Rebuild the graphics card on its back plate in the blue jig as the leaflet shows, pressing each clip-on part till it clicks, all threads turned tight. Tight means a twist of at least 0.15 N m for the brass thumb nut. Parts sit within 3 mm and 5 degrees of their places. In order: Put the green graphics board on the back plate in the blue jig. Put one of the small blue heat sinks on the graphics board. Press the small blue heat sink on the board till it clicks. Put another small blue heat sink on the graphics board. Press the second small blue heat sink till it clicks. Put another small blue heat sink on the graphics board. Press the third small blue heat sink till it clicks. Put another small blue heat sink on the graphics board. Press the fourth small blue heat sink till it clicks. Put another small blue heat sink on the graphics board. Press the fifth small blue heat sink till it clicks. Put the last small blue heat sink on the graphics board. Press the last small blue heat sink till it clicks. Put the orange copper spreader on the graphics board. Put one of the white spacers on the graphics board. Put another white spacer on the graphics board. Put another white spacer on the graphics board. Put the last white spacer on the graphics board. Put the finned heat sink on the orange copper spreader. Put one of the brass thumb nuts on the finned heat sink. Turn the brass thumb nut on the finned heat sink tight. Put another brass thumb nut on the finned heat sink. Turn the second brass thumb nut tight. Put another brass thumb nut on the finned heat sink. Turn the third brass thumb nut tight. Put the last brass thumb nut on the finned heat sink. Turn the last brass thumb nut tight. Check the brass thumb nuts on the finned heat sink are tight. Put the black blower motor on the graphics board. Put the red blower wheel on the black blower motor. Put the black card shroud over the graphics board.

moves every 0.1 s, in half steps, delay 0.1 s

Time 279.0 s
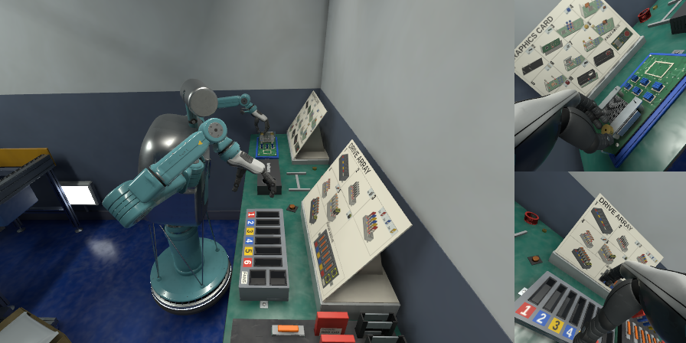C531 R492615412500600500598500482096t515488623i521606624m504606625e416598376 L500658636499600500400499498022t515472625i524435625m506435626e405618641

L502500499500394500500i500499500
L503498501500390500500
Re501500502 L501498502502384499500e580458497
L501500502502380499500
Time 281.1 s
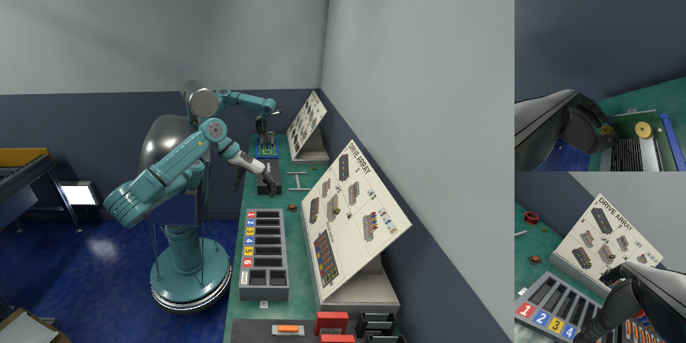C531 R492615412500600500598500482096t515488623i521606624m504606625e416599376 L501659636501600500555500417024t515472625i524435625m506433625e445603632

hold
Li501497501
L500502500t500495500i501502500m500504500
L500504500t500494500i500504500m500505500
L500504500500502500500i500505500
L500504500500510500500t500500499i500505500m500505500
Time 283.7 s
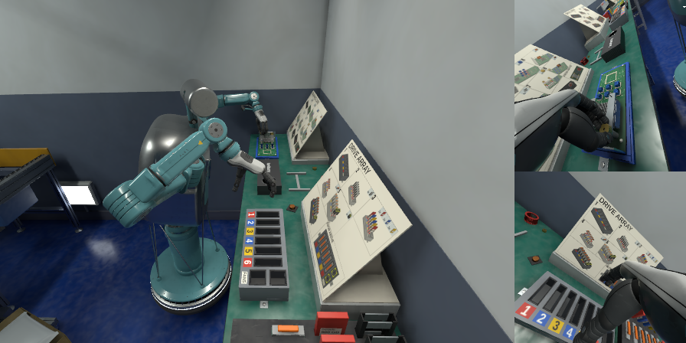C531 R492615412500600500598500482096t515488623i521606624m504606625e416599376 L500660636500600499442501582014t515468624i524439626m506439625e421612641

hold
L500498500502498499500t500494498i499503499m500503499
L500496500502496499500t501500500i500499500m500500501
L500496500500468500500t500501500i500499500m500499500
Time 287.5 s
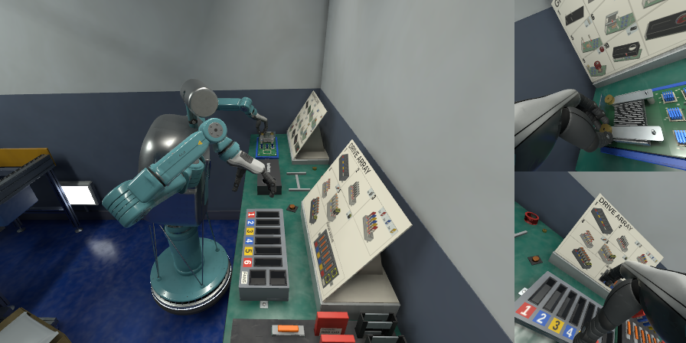C531 R492615412500600500598500482096t515488623i521606624m504606625e416598376 L500660636499600500414499450014t516467624i524439625m506439625e408616641

L501498502499602498500
L501500502499600498500
L501500502497600499500t499488497i499509498
L499498503498606501500
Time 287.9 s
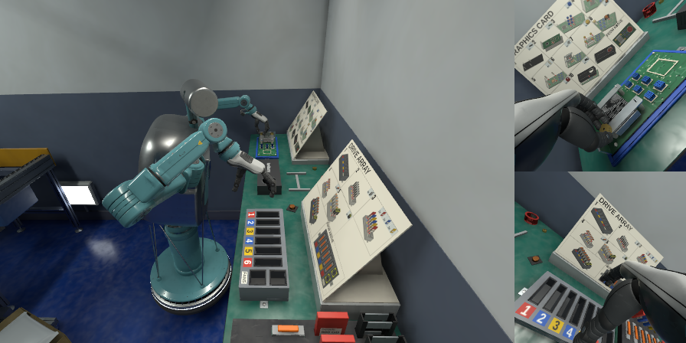C531 R492615412500600500598500482096t515488623i521606624m504606625e416598376 L500660636499600500402499521014t516467624i524439625m506439625e406618641

L500498500500610500500e582464498
L502498499499582498500
L500498500499538498500
Lt501487496
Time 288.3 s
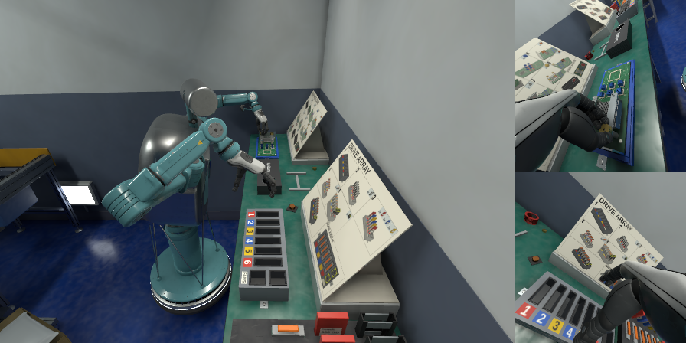C531 R492615412500600500598500482096t515488623i521606624m504606625e415598376 L500660636500600500439500579014t515468625i524440626m506439625e420612641

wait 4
L500498500
hold
hold
L500496500500498500500t500491497i499505498m500504498
L500494500500490500500t500498500i500501500m500501500
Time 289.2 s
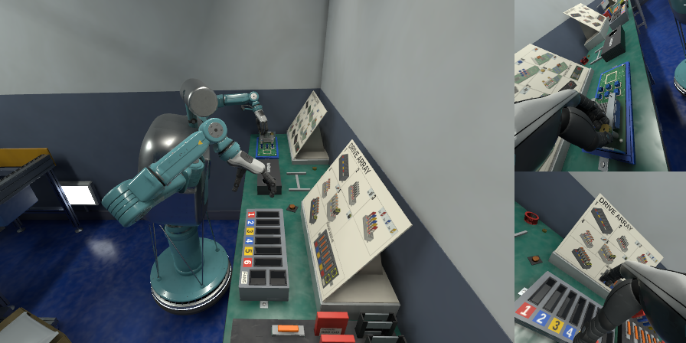C531 R492615412500600500598500482096t515488623i521606624m504606625e415598376 L500660636500600500442500581014t515468625i524440626m506439625e421612641

L500494500500454500500t500501500i500499500m500499500
L499492498500414500500t500501500i500499500m500499500
L499492498500398500500t500502500i500498500m500498500
L500496500500398500500t500502500i500498500m500498500
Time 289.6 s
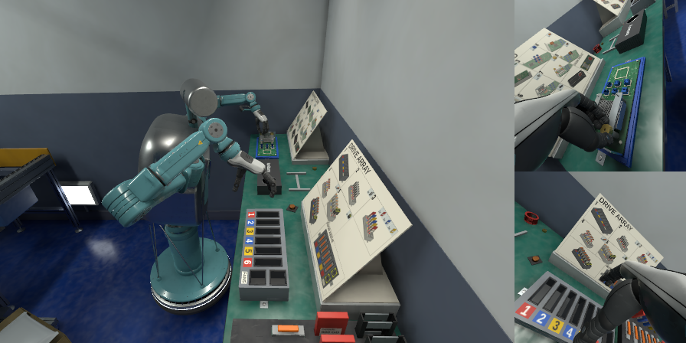C531 R492615412500600500598500482096t515488623i521606624m504606625e415598376 L500659636499600500414499551017t515469625i525438626m506437625e410615641

L500498500500400500500t500505500i499494500m500495500
L499498498499400498500t500503500i499496500m500497500e481516498
L502498499501398497500m500499500
L503500501500394500500i500500499
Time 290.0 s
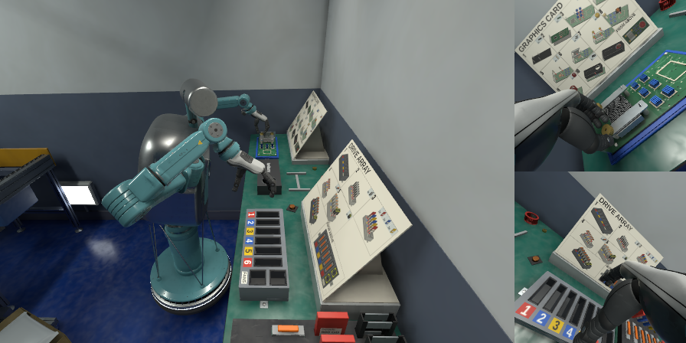C531 R492615412500600500598500482096t515488623i521606624m504606625e416598376 L500658636499600500400499491025t515473625i524434626m506433625e405618641

L503498501500390500500e554468504
Re502500499 L501500502500384500500e578452498
L501500502502380499500
L502500504503376501500
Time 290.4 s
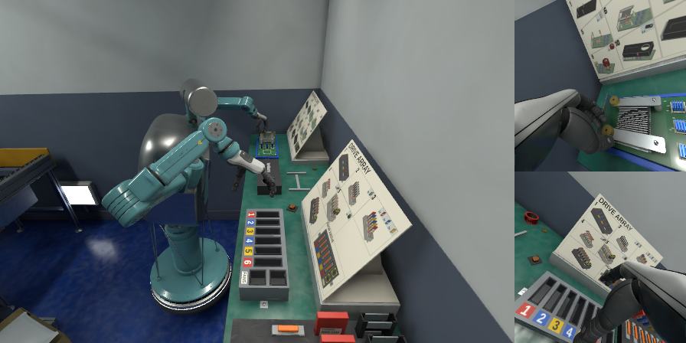C531 R492615412500600500598500482096t515488623i521606624m504606625e416598376 L500658636500600498436499423025t515473625i524434625m506433625e414613641

L500502500501376502500e616454472
L500502500499376503500
L500506500499378503500e597476461
L499506498499410503500
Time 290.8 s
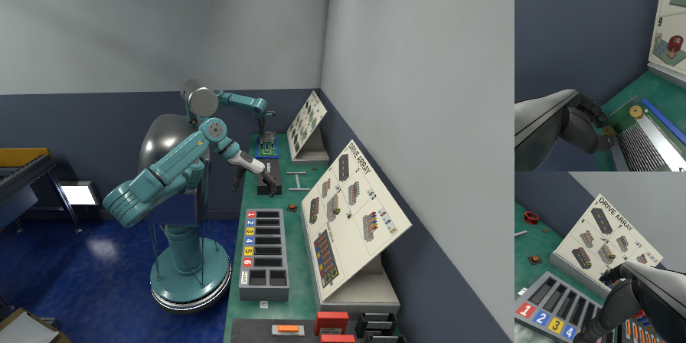C531 R492615412500600500598500482096t515488623i521606624m504606625e416599376 L501658637502600500518499402025t515473625i524434625m506434625e436604636

L499502498501458502500
hold
hold
hold
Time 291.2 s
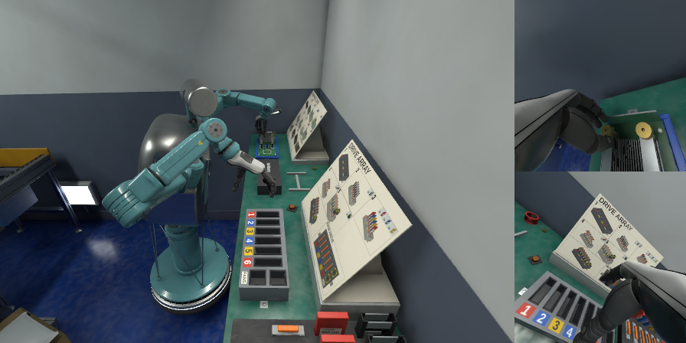C531 R492615412500600500598500482096t515488623i521606624m504606625e416598376 L500659636501600500556500417025t515473625i524434625m506434625e445603633

hold
L500504500t500494500i500503501m500504500
L501508502500502500500t500493500i500504501m500505500
L501508502500508500500t500493499i500504500m500505500
L498504501500518500500t500498499i500506500m500505500
L498502501500544500500t501493498i500503499m500502499
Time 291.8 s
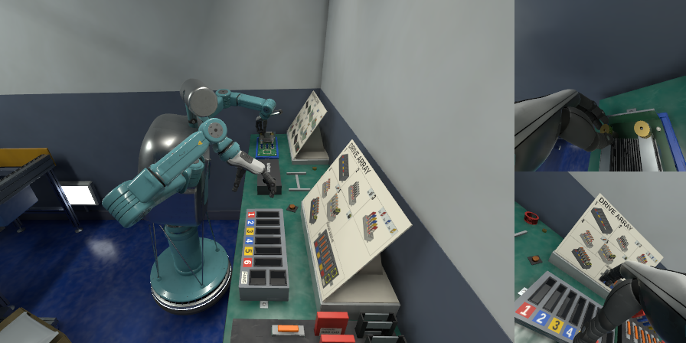C531 R492615412500600500598500482096t515488623i521606624m504606625e416598376 L501660636501600500553500415017t515469625i524438626m506438626e445603633

L498502501500568500500t501485496i499506498m500505498e450498521
L500502500500582500500t501476492i498509496m500507496
L500500500500584500500t501475491i498510496m500509496
L498500501500584500500i498511496
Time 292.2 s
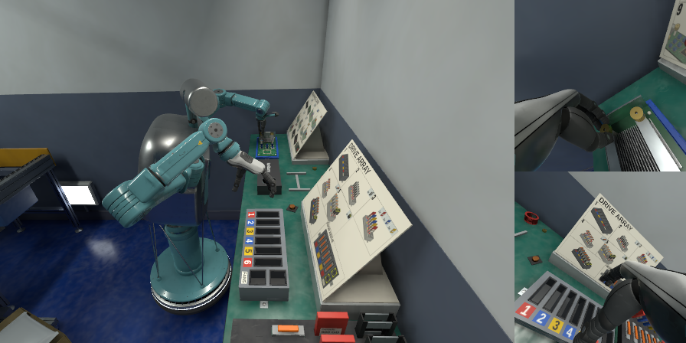C531 R492615412500600500598500482096t515488623i521606624m504606625e416598376 L501660636501600500514500401014t516468625i524440625m506439625e436604636

L498500501500584500500
L498500501500584500500
L500500500500584500500t499477492
L500500500499584498500
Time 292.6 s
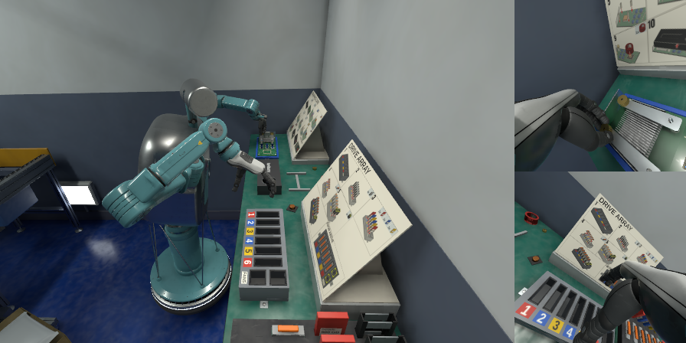C531 R492615412500600500598500482096t515488623i521606624m504606625e416598376 L500660636500600500449500414013t517467624i525439625m506439625e417612641

L500500500499584498500
L498500501500584500500
L500500500500584500500
L500500500500584500500e477518499
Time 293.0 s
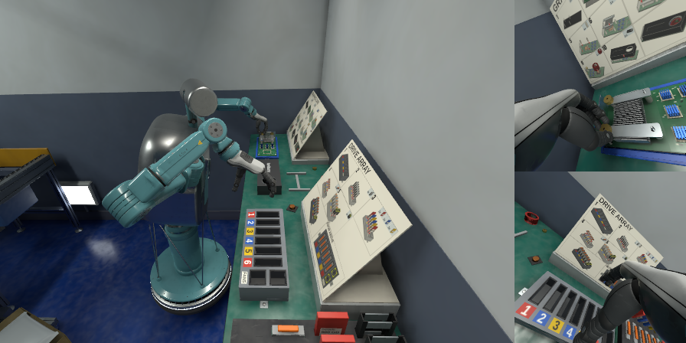C531 R492615412500600500598500482096t515488623i521606624m504606625e416598376 L500660636500600500412500452013t517467625i525439625m506439625e407616641

L500500500500580500500
L501500502499552498500t498478491m499511495
Lt495485495i498507498m500508497
L500500500500504500500t495482493i498508497m500509496
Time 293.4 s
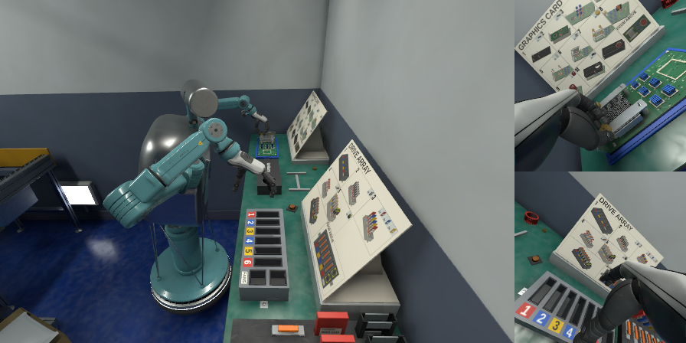C531 R492615412500600500598500482096t515488623i521606624m504606625e416599376 L500660636500600499400500501013t518467625i524440625m506439625e405619641

Lt495480493i498510497
Lt496478491i498511496m500510495
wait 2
Lt499478492
L499502498
hold
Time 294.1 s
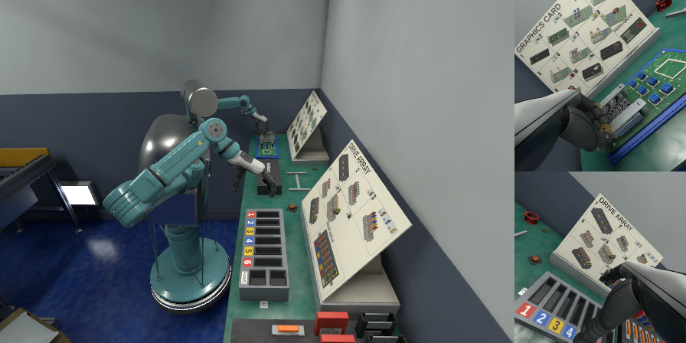C531 R492615412500600500598500482096t515488623i521606624m504606625e416599376 L500660636500600500400500502013t515467624i524439625m507439625e405619641

hold
L501500497t499489496i499506498m500505498
L501498497500492500500t500501500i500501500m500501500
L499496498501458502500i500499500m500499500
L499494498501422502500t500501500i500498500m500498500
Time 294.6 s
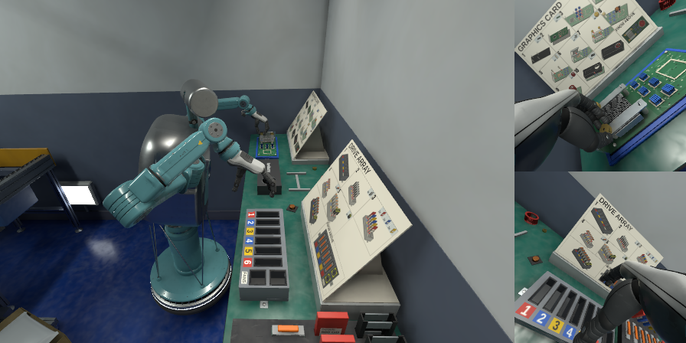C531 R492615412500600500598500482096t515488623i521606624m504606625e416599376 L500660636500600500400500490016t515469625i525438626m507437625e405619641

L500492500500400500500t500501500i500497500m500498500
L503492501499390498500t500502500i500497500m500498499
L503496501500386500500t500504500i500496500m500497499
L502502499503382501500i500498500m500498500e597458495
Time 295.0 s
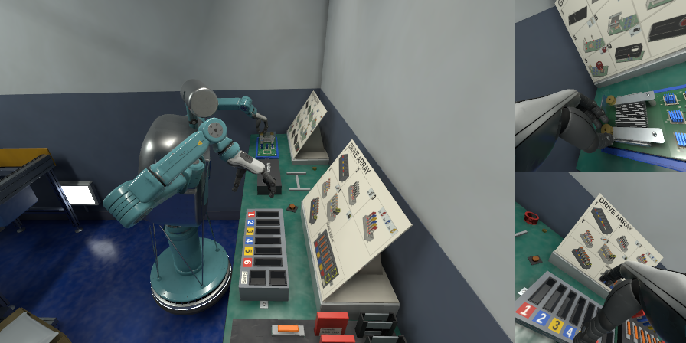C531 R492615412500600500598500482096t515488623i521606624m504606625e416599376 L500659636500600498434499425021t515471625i525435626m507434625e414614641

L500502500503406501500
L499500503503450501500m500500501
hold
hold
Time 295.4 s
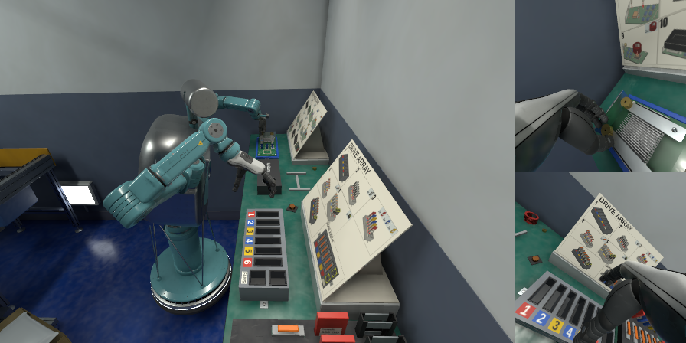C531 R492615412500600500598500482096t515488623i521606624m504606625e416599376 L500659636500600500472500404024t515473625i525434626m507434625e425610640

hold
L500506500t500496500i499503500m500502500
L500510500500502500500t500494500i499506500m500505500
L500508500500508500500
L500504500500518500500t500497500i500506500m500499501
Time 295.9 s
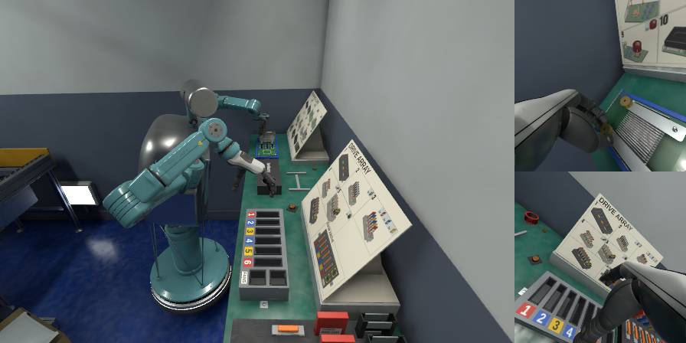C531 R492615412500600500598500482096t515488623i521606624m504606625e416599376 L500660636500600500471500404018t515470625i524437626m507438625e425610640

L500504500499538498500t500495499i500502499m500501500
L500504500499558498500t501486495i499506497m499504498
L500502500498568501500t502479492i498509496m499508496
L500502500500570500500t501478491i498511496
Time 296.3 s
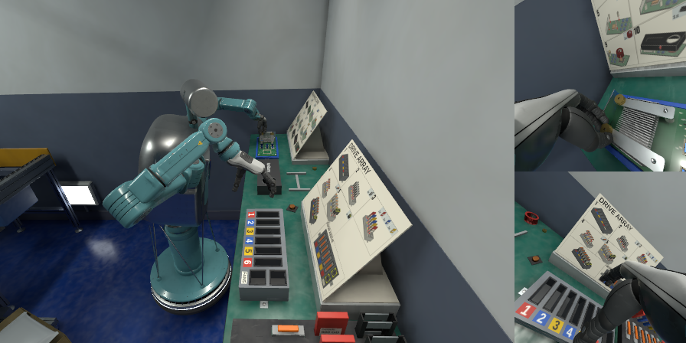C531 R492615412500600500598500482096t515488623i521606624m504606625e416599376 L500660636500600500439500421014t517467624i524438625m506440624e415614641

L502500499500570500500t500479492m500508497
L502500499499570498500t498480493i498512496
L502500499499570498500t496481493i498513496
L501500497500570500500t495480493m501506498
